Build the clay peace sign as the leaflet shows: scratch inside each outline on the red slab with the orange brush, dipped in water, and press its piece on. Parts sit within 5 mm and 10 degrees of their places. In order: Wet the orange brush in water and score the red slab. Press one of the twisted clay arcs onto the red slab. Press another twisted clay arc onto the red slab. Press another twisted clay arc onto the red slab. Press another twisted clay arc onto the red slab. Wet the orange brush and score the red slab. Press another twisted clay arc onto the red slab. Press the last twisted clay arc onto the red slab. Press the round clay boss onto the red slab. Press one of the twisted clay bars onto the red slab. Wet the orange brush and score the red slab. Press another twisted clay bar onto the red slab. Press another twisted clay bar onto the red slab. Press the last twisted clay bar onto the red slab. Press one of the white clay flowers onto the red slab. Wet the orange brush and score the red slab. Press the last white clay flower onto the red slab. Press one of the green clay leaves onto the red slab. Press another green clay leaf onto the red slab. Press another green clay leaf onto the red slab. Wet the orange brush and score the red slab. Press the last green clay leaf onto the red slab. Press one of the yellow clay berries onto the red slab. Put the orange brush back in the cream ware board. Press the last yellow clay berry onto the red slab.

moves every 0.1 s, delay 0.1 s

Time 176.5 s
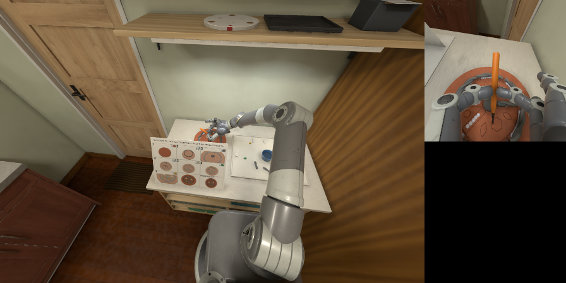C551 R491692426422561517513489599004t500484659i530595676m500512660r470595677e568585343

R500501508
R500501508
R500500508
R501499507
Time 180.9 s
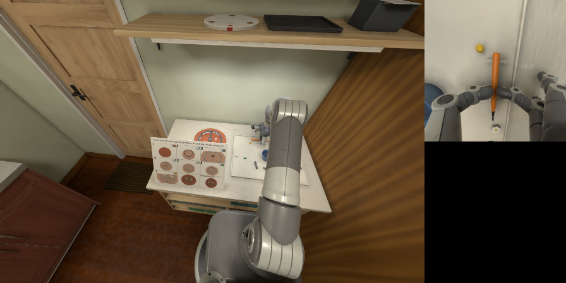C551 R591706421500600505513495599006t500483658i530595676m500512660r470595677e562580342

Rt500495501m500505501
Rt500494500i500515492m500508500r500514492
Rt500497500i500520489m500505500r500517491
Ri500520488r500517490
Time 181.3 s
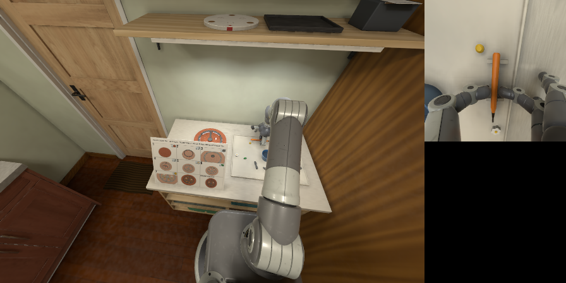C551 R591707421500600505513495599018t500478658i530606671m500519660r470605671e562580343

Ri500516489r500515489
Ri500511491r500512490
Ri500508493r500513489
hold
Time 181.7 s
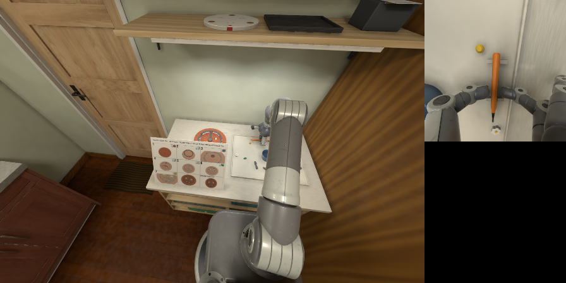C551 R591707421500600505513495599019t500478658i530620661m500520660r470618663e562580342

Rt500501500i500505496r500507494
Ri500505496r500503497
Rr500504496
Ri500503497r500502498
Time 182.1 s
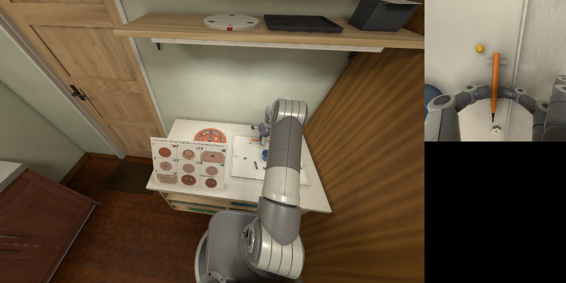C551 R591707421500600505513495599018t500478658i530623658m500520660r470623659e562580342

R500498500
R500492500
R500485499t500499500
R499476496500496499500e494483493
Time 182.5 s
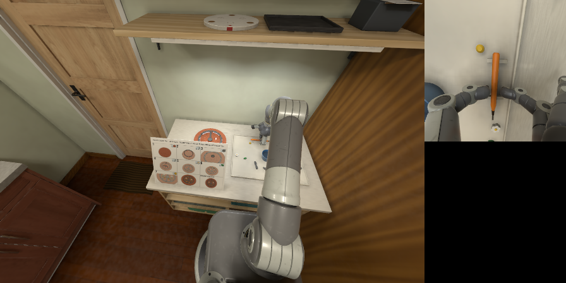C551 R591703421500600505513495599018t500478658i530624657m500520660r470625657e562578341

R497472491500491499500e495477488
R492480482501483500500e501473484
R490492472501474501500
R489499465501467501500
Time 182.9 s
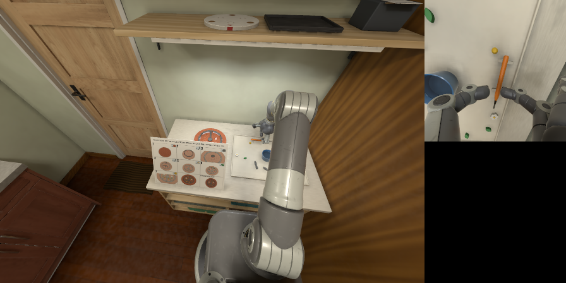C551 R588695413499600507487493599019t500478658i530624657m500520660r470625657e562566335

R488502462501464500500
R486502461500464500500
R486502461500463501500
R487503461500463502500
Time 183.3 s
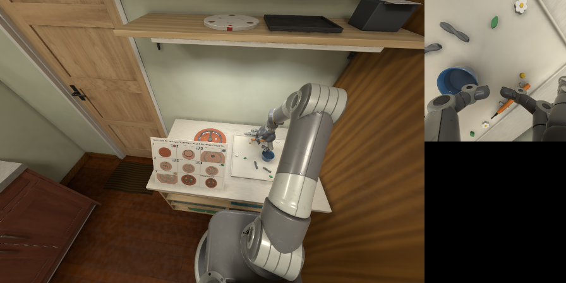C551 R582696396495600507436492576019t500477658i530624657m500520660r470625657e569556324

R487503461500463502500
R486502462500464502500
R486502463500464502500
R488503465500466502500
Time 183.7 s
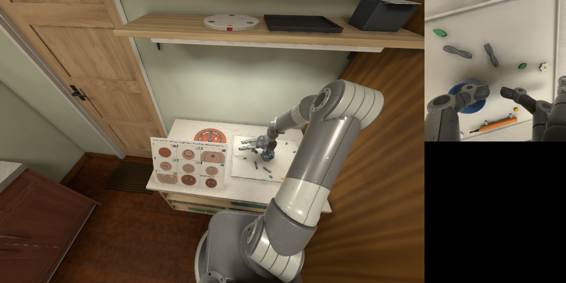C551 R575697379490599504405489529019t500477658i530624657m500520660r470625657e576551315

R490502470500471501500
R492501478499479501500
R495501487499487501500
R498501494
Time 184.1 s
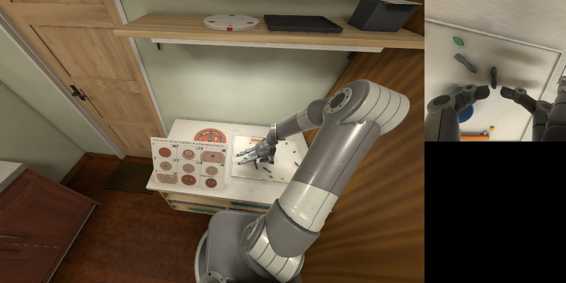C551 R572698369488599500401488495019t500477658i530624657m500520660r470625657e579549311

hold
hold
hold
hold
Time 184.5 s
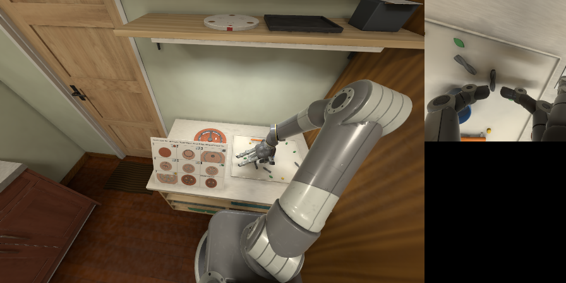C551 R572698368488599500401488495019t500477658i530624657m500520660r470625657e579549311

hold
hold
R501505500500499501500
R501512500500499502500
